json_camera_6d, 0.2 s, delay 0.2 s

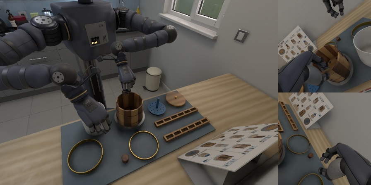R -142 127 492, -5 74 67, 82 41 -39, 18, tips 15 31 125, 24 63 126, 6 64 125, -10 40 66, -21 40 59. L -76 -8 708, -2 77 64, -47 -57 67, 3, tips 15 -37 124, 24 -54 126, 7 -55 125, -10 -43 56, -22 -42 51. Base. Camera 1530, 5 -74 -67
{"right": {"position": [-0.142, 0.127, 0.492], "rotation": [0.569, -0.533, 0.627, 0.821, 0.413, -0.395], "gripper": 0.018, "thumb": [0.015, 0.031, 0.125], "index": [0.024, 0.063, 0.126], "middle": [0.006, 0.064, 0.125], "ring": [-0.010, 0.040, 0.066], "little": [-0.021, 0.040, 0.059]}, "left": {"position": [-0.076, -0.008, 0.708], "rotation": [-0.881, 0.286, -0.375, -0.472, -0.569, 0.673], "gripper": 0.003, "thumb": [0.015, -0.037, 0.124], "index": [0.024, -0.054, 0.126], "middle": [0.007, -0.055, 0.125], "ring": [-0.010, -0.043, 0.056], "little": [-0.022, -0.042, 0.051]}, "base": [0.000, 0.000, 0.000]}

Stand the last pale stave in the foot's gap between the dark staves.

{"right": {"position": [-0.142, 0.126, 0.492], "rotation": [0.569, -0.533, 0.627, 0.821, 0.413, -0.395], "gripper": 0.018, "thumb": [0.015, 0.030, 0.125], "index": [0.024, 0.063, 0.126], "middle": [0.006, 0.064, 0.125], "ring": [-0.010, 0.040, 0.066], "little": [-0.022, 0.040, 0.059]}, "left": {"position": [-0.076, -0.006, 0.710], "rotation": [-0.881, 0.281, -0.380, -0.471, -0.582, 0.663], "gripper": 0.000, "thumb": [0.017, -0.046, 0.121], "index": [0.023, -0.049, 0.124], "middle": [0.006, -0.051, 0.123], "ring": [-0.010, -0.042, 0.056], "little": [-0.022, -0.041, 0.051]}, "base": [0.000, 0.000, 0.000]}
